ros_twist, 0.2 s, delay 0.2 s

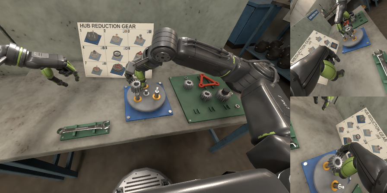R 456 -30 144, 0 0 -100, 80 60 0, 43, tips 15 18 124, 24 75 125, 6 77 125, -10 43 56, -22 42 51. L 481 225 172, 6 -16 -98, -35 92 -17, 17, tips 15 -24 124, 15 -69 125, 6 -44 75, -10 -40 66, -22 -39 60. Base. Head -9 50. Camera 99 -11 487, 63 -10 -77, -16 -99 0

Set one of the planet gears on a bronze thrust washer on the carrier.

right_twist: {linear: {x: 0.002, y: -0.004, z: -0.061}, angular: {x: 0.00, y: 0.00, z: 0.00}}
right_gripper: {position: 0.028}
right_thumb: {thumb_x: 0.000, thumb_y: 0.000, thumb_z: 0.000}
right_index: {index_x: 0.000, index_y: 0.000, index_z: 0.000}
right_middle: {middle_x: 0.000, middle_y: 0.000, middle_z: 0.000}
right_ring: {ring_x: 0.000, ring_y: 0.000, ring_z: 0.000}
right_little: {little_x: 0.000, little_y: 0.000, little_z: 0.000}
left_twist: {linear: {x: 0.000, y: 0.000, z: 0.000}, angular: {x: 0.00, y: 0.00, z: 0.00}}
left_gripper: {position: 0.017}
left_thumb: {thumb_x: 0.000, thumb_y: 0.000, thumb_z: 0.000}
left_index: {index_x: 0.000, index_y: 0.000, index_z: 0.000}
left_middle: {middle_x: 0.000, middle_y: 0.000, middle_z: 0.000}
left_ring: {ring_x: 0.000, ring_y: 0.000, ring_z: 0.000}
left_little: {little_x: 0.000, little_y: 0.000, little_z: 0.000}
cmd_vel: {linear: {x: 0.000, y: 0.000}, angular: {z: 0.00}}
head: {pan: 0.00, tilt: 0.00}
